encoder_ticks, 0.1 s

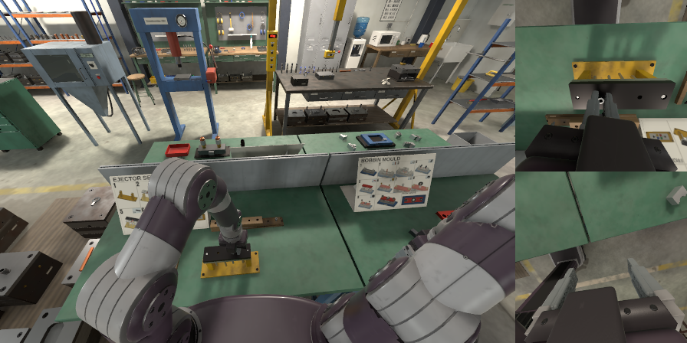R joints 60 12 24 104 0 40 -60, 239 -500 258, 0 0 -100, 0 -100 0, 94. L joints -22 15 38 112 2 15 -168, 331 74 150, 0 -1 -100, 14 99 -1, 12. Torso joints 830. Base. Camera 24 -5 861, 72 -1 -69, -2 -100 0
2731,2188,2319,3226,2047,2507,1365,94,1795,2213,2484,3323,2071,2215,142,12,830,0,0,2048

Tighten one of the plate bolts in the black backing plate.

2731,2188,2319,3227,2047,2507,1366,94,1796,2211,2485,3324,2065,2212,147,0,830,0,0,2048
